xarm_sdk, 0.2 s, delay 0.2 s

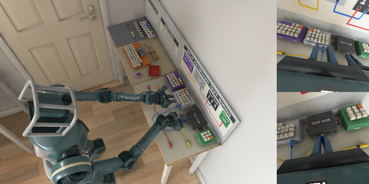R 735 -83 49, 77 -1 -64, -1 -100 0, 12. L 718 61 118, 82 2 -57, 2 -100 0, 26. Base. Camera 279 -576 1406, 16 51 -85, 93 -36 -3
right.set_servo_cartesian([734.8, -83.2, 49.4, 179.6, -50.3, 0.0])
right.set_gripper_position(90)
left.set_servo_cartesian([717.9, 60.8, 117.8, 179.8, -55.0, 1.5])
left.set_gripper_position(199)
base.move(0.0, 0.0, 0.0)

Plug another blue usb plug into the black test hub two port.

right.set_servo_cartesian([741.2, -83.3, 33.3, 180.3, -50.3, -0.6])
right.set_gripper_position(3)
left.set_servo_cartesian([717.8, 60.8, 117.7, 179.9, -55.0, 1.5])
